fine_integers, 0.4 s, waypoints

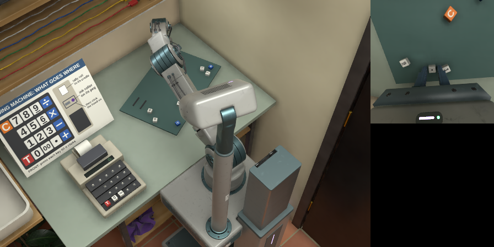R 683 -210 28, 0 0 -100, -36 93 0, 26. Base. Camera -530 623 1674, 45 -35 -82, -65 -76 -3
68344,-21035,2833,-5805,30873,-62,2613,0,0,0

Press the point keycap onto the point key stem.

68370,-21051,2795,-5806,30866,-62,813,-2,1,-5
